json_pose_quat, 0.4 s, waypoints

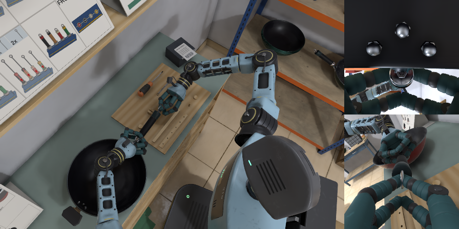R 419 -270 141, 25 92 -31, 80 -38 -47, 0, tips 19 -1 130, 19 3 130, -19 5 130, -19 -5 130. L 465 -137 114, -24 -90 -37, 96 -26 0, 19, tips 19 18 108, 19 -18 108, -19 -4 107, -19 4 106. Base. Camera 275 225 1090, 9 -46 -88, -93 -36 9
{"right": {"position": [0.419, -0.270, 0.141], "rotation": [0.465, -0.747, -0.309, -0.360], "gripper": 0.000, "thumb": [0.019, -0.001, 0.130], "index": [0.019, 0.003, 0.130], "middle": [-0.019, 0.005, 0.130], "ring": [-0.019, -0.005, 0.130]}, "left": {"position": [0.465, -0.137, 0.114], "rotation": [0.340, 0.658, 0.503, -0.445], "gripper": 0.019, "thumb": [0.019, 0.018, 0.108], "index": [0.019, -0.018, 0.108], "middle": [-0.019, -0.004, 0.107], "ring": [-0.019, 0.004, 0.106]}, "base": [0.000, 0.000, 0.000]}

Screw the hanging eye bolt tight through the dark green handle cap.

{"right": {"position": [0.412, -0.265, 0.150], "rotation": [0.562, -0.807, -0.030, -0.178], "thumb": [0.019, 0.017, 0.119], "index": [0.019, -0.023, 0.112], "middle": [-0.019, -0.022, 0.112], "ring": [-0.019, 0.022, 0.112]}, "left": {"position": [0.465, -0.136, 0.114], "rotation": [0.339, 0.658, 0.504, -0.445], "gripper": 0.004, "thumb": [0.019, 0.000, 0.094], "index": [0.019, 0.007, 0.082], "middle": [-0.019, 0.016, 0.083], "ring": [-0.019, -0.016, 0.083]}}
